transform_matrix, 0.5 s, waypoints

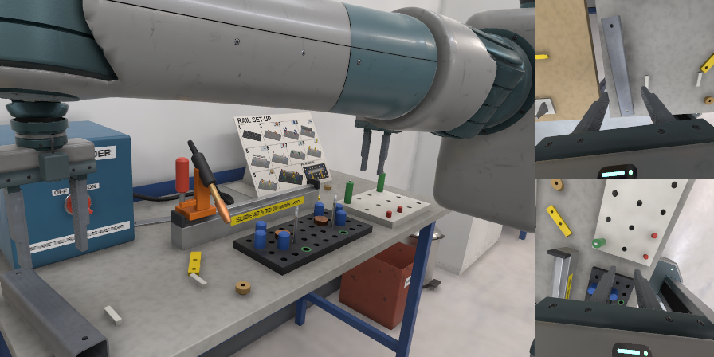R 455 -297 166, 1 0 -100, -99 -17 -1, 40. L 497 570 151, -1 0 -100, 8 -100 0, 70. Base. Camera -98 726 444, 67 -69 -28, -71 -71 6
right matrix: 0.167 -0.986 0.007 0.455 -0.986 -0.167 0.004 -0.297 -0.003 -0.007 -1.000 0.166; gripper: 0.040
left matrix: 0.997 0.081 -0.012 0.497 0.081 -0.997 -0.003 0.570 -0.012 0.002 -1.000 0.151; gripper: 0.070
base: 0.000 0.000 0.000

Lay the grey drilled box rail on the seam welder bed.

right matrix: 0.167 -0.986 0.000 0.451 -0.986 -0.167 0.002 -0.307 -0.001 0.000 -1.000 0.157
left matrix: 0.996 0.093 0.002 0.514 0.093 -0.996 0.002 0.581 0.002 -0.002 -1.000 0.080
